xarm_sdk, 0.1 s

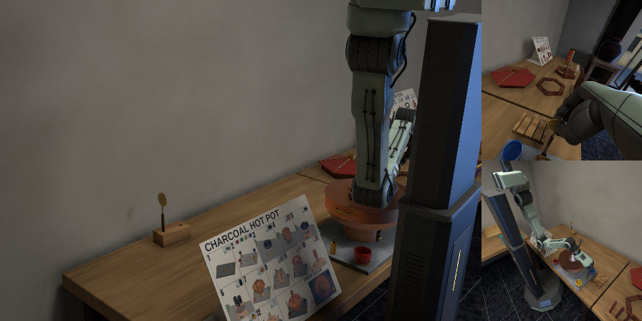R 210 -576 230, 29 -11 -95, -14 -99 7, 0, tips 19 45 148, 30 62 150, 8 64 149, -13 51 67. Base. Camera -448 1199 872, 57 -75 -34, -79 -61 2
arm.set_servo_cartesian([210.0, -576.0, 230.4, 175.6, -17.8, -7.0])
arm.set_gripper_position(0)
arm.move_thumb(18.8, 45.2, 147.7)
arm.move_index(30.2, 62.3, 150.0)
arm.move_middle(7.8, 63.7, 149.1)
arm.move_ring(-13.5, 51.5, 67.3)
base.move(0.0, 0.0, 0.0)

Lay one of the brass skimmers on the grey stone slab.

arm.set_servo_cartesian([210.3, -570.5, 228.7, 175.7, -17.8, -6.9])
arm.move_thumb(20.1, 61.1, 141.8)
arm.move_index(28.4, 54.3, 146.8)
arm.move_middle(7.2, 56.9, 145.7)
arm.move_ring(-13.4, 51.1, 67.6)
